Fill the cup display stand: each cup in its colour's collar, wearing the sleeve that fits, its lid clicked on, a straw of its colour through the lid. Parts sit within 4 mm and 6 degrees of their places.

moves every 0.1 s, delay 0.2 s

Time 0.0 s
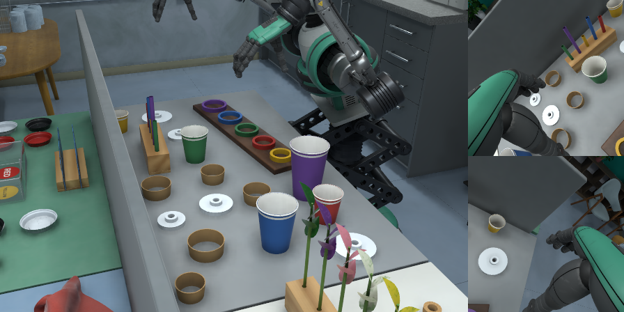C528 R458593660500600500401500485096t515488623i521606624m504606625r487607622l472604602e507582738 L520601553500600500599500514096t515512623i521394624m504394625r487393622l472396602e596617551

hold
B500503501
B499510505
B498521509
B497532514
R502499495 B496542517
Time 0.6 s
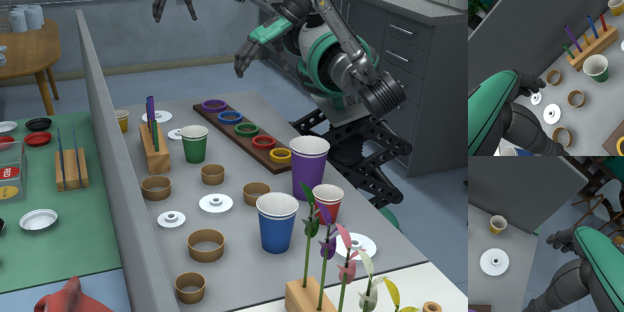C528 R459593658500600499401500484096t515488623i521606624m504606625r487607622l472604602e507582736 L521600551501600500599500515096t515512623i521394624m504394625r487393622l472396602e597617550

B495548521
B495553523
L501499500 B494555524
B494556524
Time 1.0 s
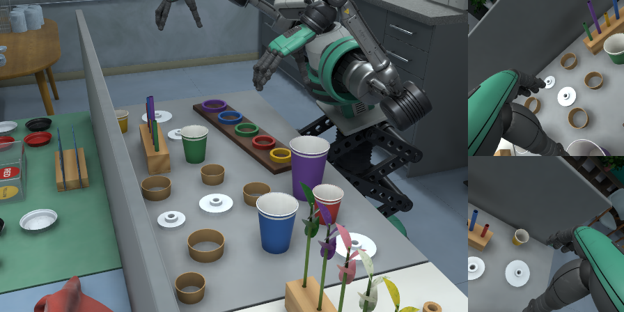C528 R465593632500600500402500478096t515488623i521606624m504606625r487607622l472604602e509582716 L533601529500600500598500520096t515512623i521394624m504394625r487393622l472396602e607617534

B494554524
B495550522
B496544519
B497535515
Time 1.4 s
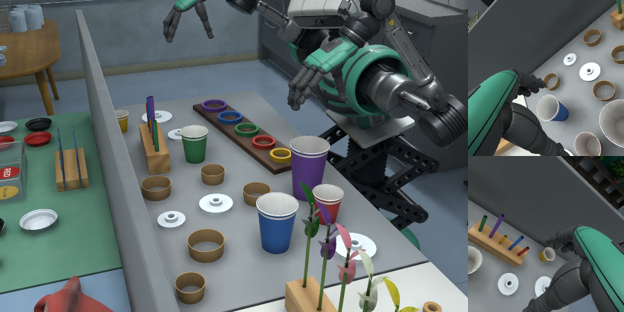C528 R475593600500600500404500472096t515488623i521606624m504606625r487607622l472604602e512582687 L550601502500600500596500527096t515512623i521394624m504394625r487393622l472396602e624617513

B498526511
B498515507
hold
hold
